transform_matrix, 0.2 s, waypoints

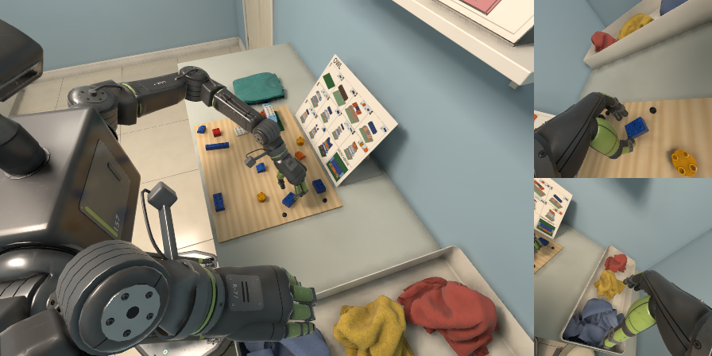R 371 -262 414, 0 0 -100, 100 0 0, 96, tips 15 -12 123, 21 106 124, 4 106 125, -13 107 122, -28 104 102. L 513 140 68, 0 -1 -100, -67 74 -1, 42, tips 15 -19 124, 24 -75 125, 6 -75 125, -10 -40 66, -21 -39 60. Base. Camera 377 -349 820, 7 59 -80, 99 -16 -3
right matrix: 0.000 1.000 -0.001 0.371 1.000 0.000 0.002 -0.262 0.002 -0.001 -1.000 0.414; gripper: 0.096; thumb: 0.015 -0.012 0.123; index: 0.021 0.106 0.124; middle: 0.004 0.106 0.125; ring: -0.013 0.107 0.122; little: -0.028 0.104 0.102
left matrix: -0.741 -0.671 0.003 0.513 -0.671 0.741 -0.005 0.140 0.001 -0.006 -1.000 0.068; gripper: 0.042; thumb: 0.015 -0.019 0.124; index: 0.024 -0.075 0.125; middle: 0.006 -0.075 0.125; ring: -0.010 -0.040 0.066; little: -0.021 -0.039 0.060
base: 0.000 0.000 0.000

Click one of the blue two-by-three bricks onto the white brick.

right matrix: 0.000 1.000 -0.001 0.370 1.000 0.000 0.001 -0.262 0.001 -0.001 -1.000 0.414
left matrix: -0.765 -0.644 0.002 0.513 -0.644 0.765 -0.004 0.132 0.001 -0.004 -1.000 0.061; gripper: 0.041; thumb: 0.015 -0.018 0.124
